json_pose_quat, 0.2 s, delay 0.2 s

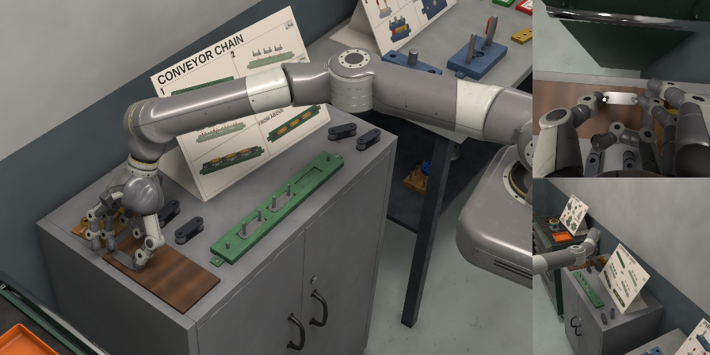R 751 366 41, 4 40 -92, 99 -10 0, 55, tips 0 -42 176, 30 51 178, 0 36 178, -30 -25 119. Base. Camera -53 1139 1210, 39 -63 -67, -85 -52 0
{"arm": {"position": [0.751, 0.366, 0.041], "rotation": [0.138, -0.726, -0.656, -0.152], "gripper": 0.055, "thumb": [0.000, -0.042, 0.176], "index": [0.030, 0.051, 0.178], "middle": [0.000, 0.036, 0.178], "ring": [-0.030, -0.025, 0.119]}, "base": [0.000, 0.000, 0.000]}

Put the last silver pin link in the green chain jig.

{"arm": {"position": [0.751, 0.366, 0.049], "gripper": 0.038, "thumb": [0.000, -0.033, 0.175], "middle": [0.000, 0.023, 0.175], "ring": [-0.030, -0.025, 0.120]}}
